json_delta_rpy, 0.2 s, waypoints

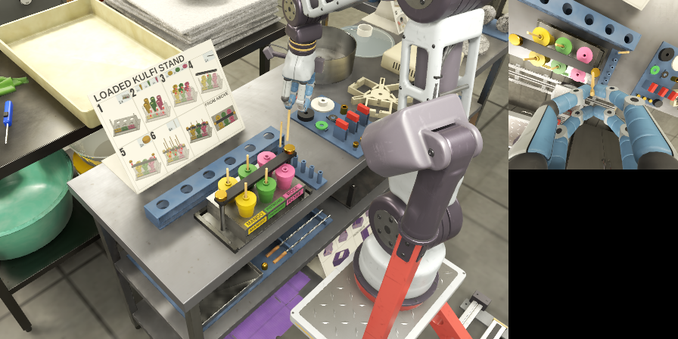R 629 -121 299, 1 0 -100, 40 -92 0, 1, tips 18 -9 146, 18 8 146, -18 5 145, -18 -6 145. Camera 36 609 992, 51 -50 -70, -70 -72 0

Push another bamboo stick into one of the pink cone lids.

{"arm": {"position": {"x": -25.5, "y": 31.6, "z": -2.1}, "rotation": {"roll": 0.3, "pitch": 0.3, "yaw": 0.0}, "thumb": {"thumb_x": 0.0, "thumb_y": 10.0, "thumb_z": -5.1}, "index": {"index_x": 0.0, "index_y": -14.7, "index_z": -7.1}, "middle": {"middle_x": 0.0, "middle_y": -14.1, "middle_z": -7.3}, "ring": {"ring_x": 0.0, "ring_y": 14.1, "ring_z": -7.2}}}
